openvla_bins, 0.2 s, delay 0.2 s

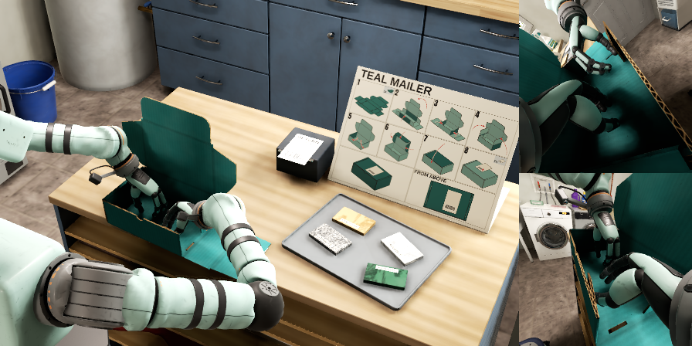R -213 135 1689, -60 68 42, -23 -65 72, 27, tips 11 20 104, 18 60 106, 3 60 106. L -273 92 1770, -3 78 63, -95 -21 21, 24, tips 13 -21 105, 18 -58 105, 3 -58 105. Base. Camera 1178, -2 -79 -62

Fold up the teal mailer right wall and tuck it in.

141 113 108 129 137 149 95 129 128 129 128 128 128 128 128 128 128 128 128 128 128 128 98 128 128 128 128 128 128 128 128 128 128 128 128
